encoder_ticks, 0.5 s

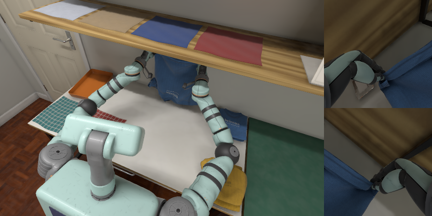R joints 92 45 -49 74 -12 -37 100, 801 -109 1181, 94 20 -26, 26 5 96, 0, tips 9 33 104, 18 40 105, 3 43 106. L joints 85 41 -33 74 -9 -31 80, 801 141 1181, 95 -20 -26, -26 5 -97, 0, tips 11 -34 104, 18 -42 105, 4 -39 105. Torso joints 146. Base. Camera 11 -189 1641, 64 22 -74, 38 -92 5
3098,2555,1495,2887,1906,1625,3183,0,9,33,104,18,40,105,3,43,106,3011,2519,1674,2895,1945,1700,2960,0,11,-34,104,18,-42,105,4,-39,105,146,0,0,2048

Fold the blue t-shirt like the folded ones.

3100,2546,1494,2867,1894,1637,3186,0,19,70,80,15,15,88,4,28,96,3011,2514,1675,2881,1937,1710,2961,0,19,-72,79,14,-14,88,5,-26,96,146,-84,-18,2048
